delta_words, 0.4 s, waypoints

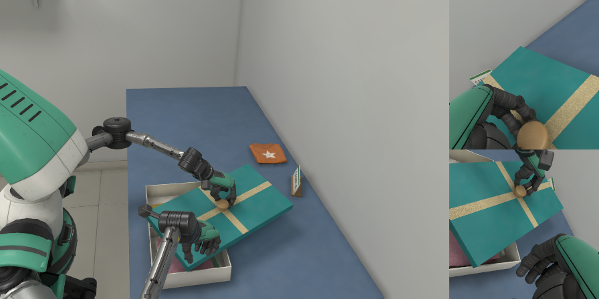R -25 776 742, 1 100 0, 46 -1 89, 28, tips 15 25 124, 21 68 125, 4 68 125, -12 68 122, -27 70 110. L 55 854 1051, 6 100 6, -94 8 -34, 0, tips 1 -40 118, 31 -58 124, 6 -51 121, -10 -43 56, -22 -42 51. Base. Camera 990, 4 52 85, 100 -7 0

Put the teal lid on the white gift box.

R right 0 close 1t500500500i500500500m500500500r500500500l500499500 L left 37 down 2 near 4 tipaway 0t516488497i491512498m499506498r500501505l501501505 B500500500
